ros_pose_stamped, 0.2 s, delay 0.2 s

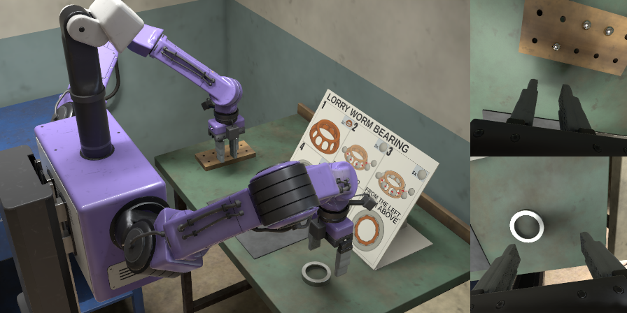R 461 -253 964, 0 0 -100, 1 -100 0, 87. L 491 272 923, 0 -1 -100, 100 1 0, 32. Base. Camera -204 -1033 1911, 40 73 -56, 87 -49 -1
right_pose: {position: {x: 0.4609, y: -0.2534, z: 0.9640}, orientation: {x: -1.000, y: -0.006, z: 0.000, w: 0.001}}
right_gripper: {position: 0.0870}
left_pose: {position: {x: 0.4914, y: 0.2719, z: 0.9228}, orientation: {x: 0.705, y: 0.709, z: -0.002, w: 0.002}}
left_gripper: {position: 0.0323}
base: {forward: 0.0000, left: 0.0000, turn_left: 0.000}

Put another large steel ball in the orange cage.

right_pose: {position: {x: 0.4610, y: -0.2534, z: 0.9641}, orientation: {x: -1.000, y: -0.006, z: 0.000, w: 0.000}}
left_pose: {position: {x: 0.4916, y: 0.3405, z: 0.9042}, orientation: {x: 0.705, y: 0.709, z: 0.000, w: -0.001}}
base: {forward: 0.0001, left: 0.0000, turn_left: 0.000}
